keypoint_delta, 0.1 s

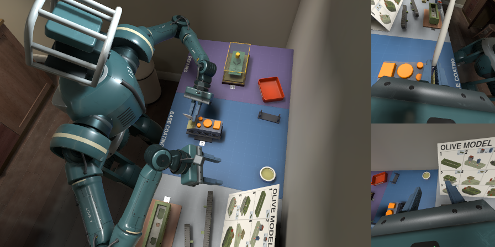R 24 779 270, 77 64 1, 0 1 -100, 60. L -60 925 553, -33 55 -76, -91 1 41, 10. Base. Camera 1849, -8 87 49, 100 9 0

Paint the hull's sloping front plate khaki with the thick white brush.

R500500500 L503501505510502497492502505 B500500500
